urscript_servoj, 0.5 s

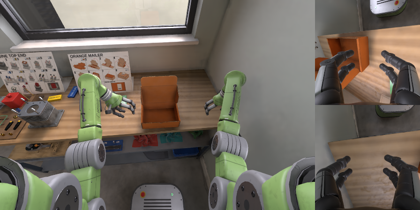R joints 19 7 62 42 58 -145 -51, 542 -361 944, 0 0 -100, 1 100 0, 80, tips 18 -48 147, 18 48 147, -18 48 146, -18 -49 147. L joints 13 -10 89 27 90 -145 -36, 513 169 983, -1 -50 -86, 2 86 -50, 64, tips 19 40 147, 18 -40 147, -18 -40 147, -18 40 146. Torso joints 725. Base. Head 0 52. Camera 107 -4 1565, 62 0 -79, 0 -100 0
servoj([0.3371, 0.1215, 1.0899, 0.7358, 1.0070, -2.5289, -0.8863]) # right
rq_move(92) # right
set_thumb([0.018, -0.048, 0.147]) # right
set_index([0.018, 0.048, 0.147]) # right
set_middle([-0.018, 0.048, 0.146]) # right
set_ring([-0.018, -0.049, 0.147]) # right
servoj([0.2275, -0.1679, 1.5472, 0.4786, 1.5637, -2.5330, -0.6321]) # left
rq_move(126) # left
set_thumb([0.019, 0.040, 0.147]) # left
set_index([0.018, -0.040, 0.147]) # left
set_middle([-0.018, -0.040, 0.147]) # left
set_ring([-0.018, 0.040, 0.146]) # left
set_torso([0.725])
set_base([0.000, 0.000, 0.0000])
set_head([-0.0022, 0.9059])

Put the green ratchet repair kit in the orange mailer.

servoj([0.3395, 0.1273, 1.0829, 0.7344, 1.0052, -2.5257, -0.8907]) # right
set_thumb([0.018, -0.048, 0.146]) # right
set_middle([-0.018, 0.048, 0.147]) # right
set_ring([-0.018, -0.048, 0.147]) # right
servoj([0.2237, -0.1647, 1.5444, 0.4782, 1.5612, -2.5308, -0.6306]) # left
rq_move(125) # left
set_index([0.018, -0.040, 0.146]) # left
set_base([0.031, 0.126, -0.1787])
